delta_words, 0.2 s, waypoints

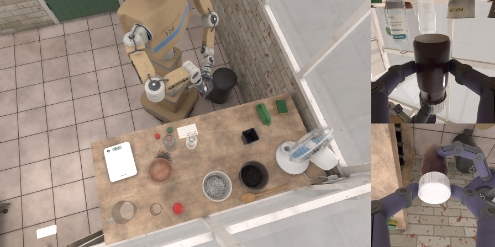R 126 1243 622, 32 94 12, -34 -1 94, 32, tips 0 -23 145, 0 25 146. L 129 1305 629, -17 0 -99, 99 0 -17, 34, tips 0 25 145, 0 -26 146. Camera 2291, 1 95 30, 100 -1 0

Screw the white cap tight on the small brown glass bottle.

R near 1 cw 3 tipleft 1 close 15t500533483i500452472 L right 0 close 15t500466484i500547473
